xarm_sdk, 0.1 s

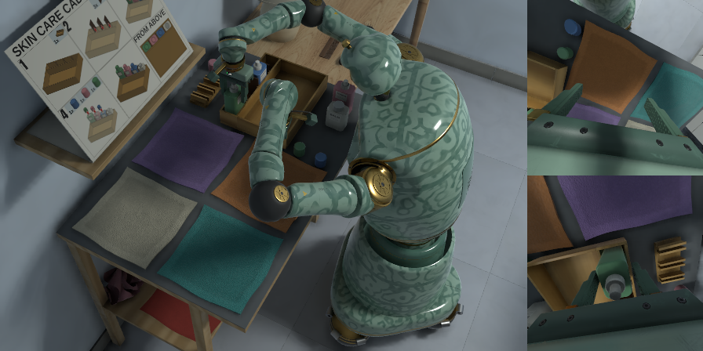R 614 -76 106, 0 1 -100, 98 -18 0, 58. L 406 162 187, 0 0 -100, 0 100 0, 110. Base. Camera 120 1198 1481, 18 -58 -79, -95 -31 1
right.set_servo_cartesian([613.8, -75.7, 106.1, 179.9, -0.3, 79.7])
right.set_gripper_position(449)
left.set_servo_cartesian([406.2, 162.3, 187.1, -180.0, -0.1, -179.9])
left.set_gripper_position(850)
base.move(0.0, 0.0, 0.0)

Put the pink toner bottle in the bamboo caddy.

right.set_servo_cartesian([613.7, -76.2, 126.3, 179.9, -0.3, 79.7])
left.set_servo_cartesian([406.1, 162.2, 187.2, -180.0, -0.1, -179.9])
base.move(0.2, 0.0, 0.0)
